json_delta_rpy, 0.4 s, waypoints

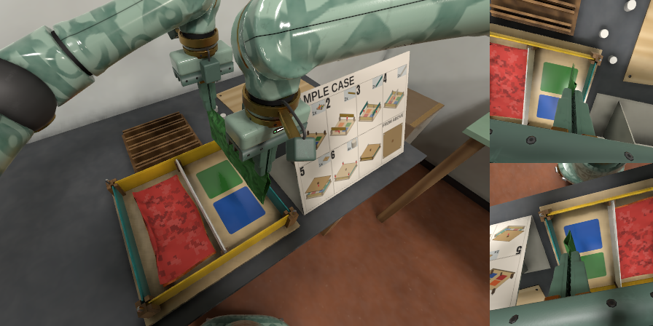R 383 -32 223, 0 0 -100, -52 85 0, 2. L 567 81 221, 0 0 -100, 52 -86 0, 3. Base. Head 0 52. Camera 161 0 517, 62 0 -79, 0 -100 0

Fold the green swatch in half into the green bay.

{"right": {"position": {"x": 0.8, "y": -1.5, "z": -0.2}, "grip": 0.01}, "left": {"position": {"x": 0.8, "y": -1.5, "z": -0.3}, "grip": 0.04}}
